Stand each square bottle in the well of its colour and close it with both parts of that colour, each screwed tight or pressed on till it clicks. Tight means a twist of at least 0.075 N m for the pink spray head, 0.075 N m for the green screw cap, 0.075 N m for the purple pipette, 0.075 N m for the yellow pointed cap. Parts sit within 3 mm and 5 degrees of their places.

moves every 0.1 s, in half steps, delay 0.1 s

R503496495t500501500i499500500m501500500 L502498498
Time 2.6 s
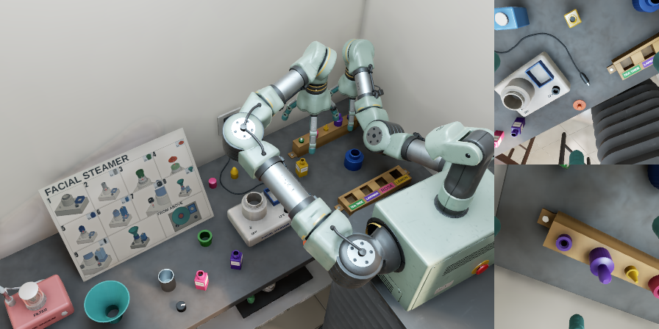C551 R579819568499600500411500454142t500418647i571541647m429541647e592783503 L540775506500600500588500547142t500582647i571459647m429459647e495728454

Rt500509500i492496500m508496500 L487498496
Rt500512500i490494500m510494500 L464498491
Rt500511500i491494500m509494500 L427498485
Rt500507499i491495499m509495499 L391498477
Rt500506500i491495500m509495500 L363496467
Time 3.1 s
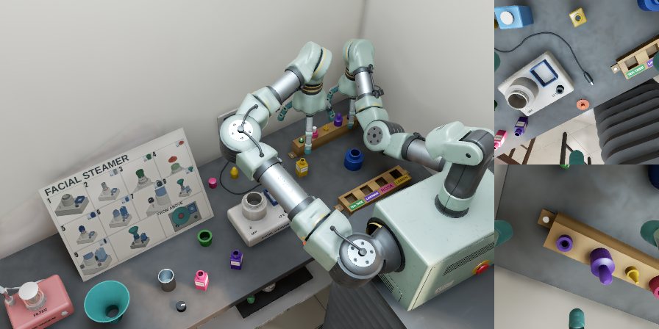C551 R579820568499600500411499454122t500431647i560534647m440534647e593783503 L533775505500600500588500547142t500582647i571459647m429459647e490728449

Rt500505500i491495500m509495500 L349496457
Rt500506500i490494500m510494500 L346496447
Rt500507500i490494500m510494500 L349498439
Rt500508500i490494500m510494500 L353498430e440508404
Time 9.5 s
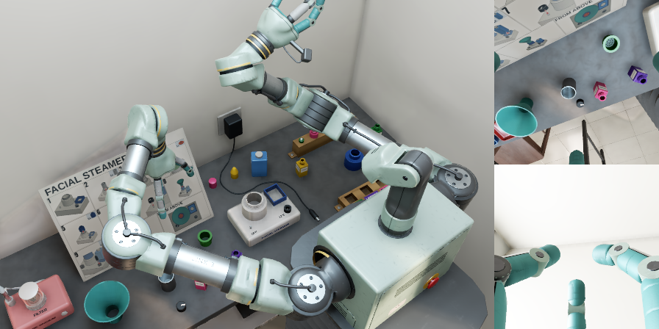C551 R525664497570457558473559576036t500474646i522513647m478513647e532737481 L434775449500600500580500560142t500582647i571459647m429459647e433728379

B510560536
B510557534
B509551532
B507545528
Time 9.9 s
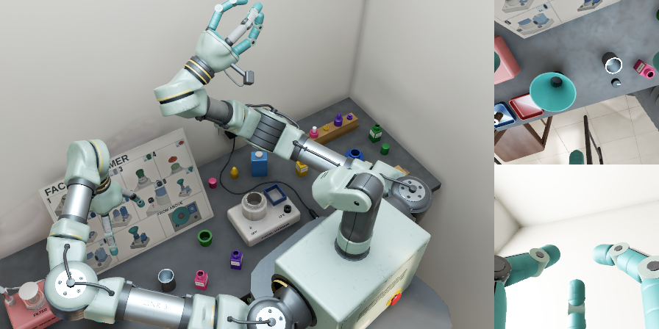C551 R493664481564457564466559573036t500474646i522513647m478513647e502737466 L408775424500600500574500568142t500582647i571459647m429459647e414728355

B506537523
B505528517
B504518511
B502509505
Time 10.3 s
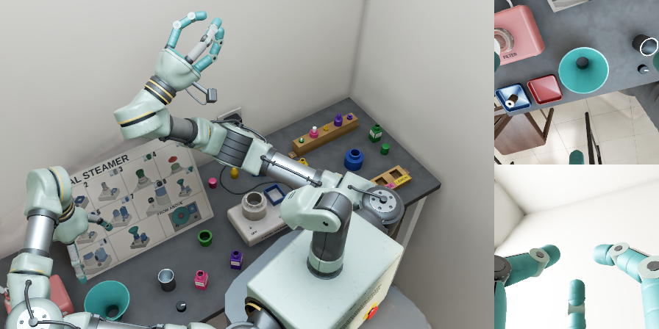C551 R478664470560457567462559571036t500474646i522513647m478513647e488737457 L395775410500600500570500571142t500582647i571459647m429459647e405727342

hold
hold
hold
hold
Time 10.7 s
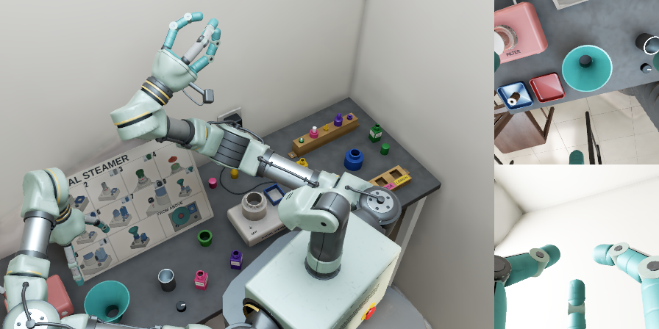C551 R478664472560458568462559571036t500474646i522513647m478513647e487737456 L396774410500600500570500571142t500582647i571459647m429459647e404727341

hold
hold
hold
hold
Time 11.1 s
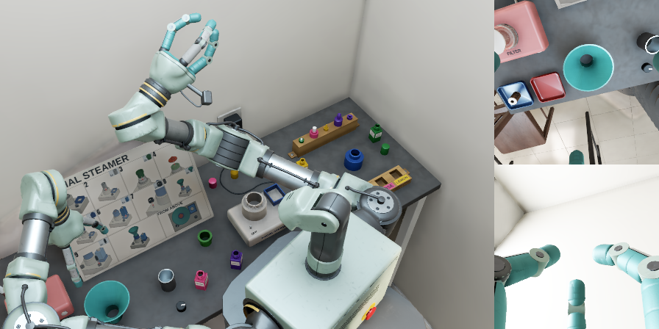C551 R477664470560457568462559571036t500474646i522513647m478513647e487737456 L395775409500600500570500572142t500582647i571459647m429459647e404728340

hold
hold
hold
hold
